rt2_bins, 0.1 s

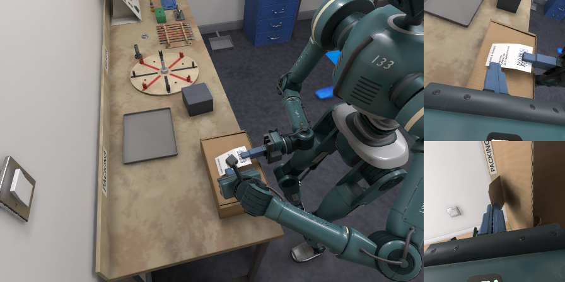R 412 2 120, 99 0 -14, -14 1 -99, 0. L 485 67 147, 7 -80 -60, -100 -10 1, 0. Base. Camera 628 501 849, -13 -62 -77, -97 23 -2

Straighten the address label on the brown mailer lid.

0 128 127 123 128 128 128 255 129 115 124 129 128 124 254 128 128 128
